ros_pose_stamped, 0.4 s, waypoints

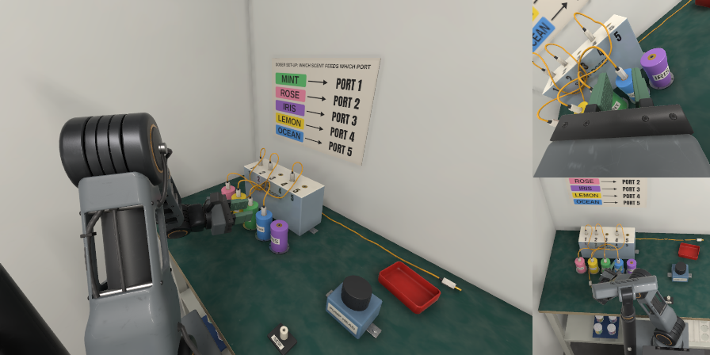R 393 273 129, 95 -28 -11, -30 -88 -36, 32. Base. Camera 94 -205 530, 55 69 -47, 78 -63 -2
pose: {position: {x: 0.3933, y: 0.2733, z: 0.1292}, orientation: {x: -0.704, y: 0.241, z: -0.668, w: 0.029}}
gripper: {position: 0.0322}
base: {forward: 0.0000, left: 0.0000, turn_left: 0.000}

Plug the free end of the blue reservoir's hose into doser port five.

pose: {position: {x: 0.3822, y: 0.3027, z: 0.1111}, orientation: {x: -0.624, y: 0.565, z: -0.537, w: 0.058}}
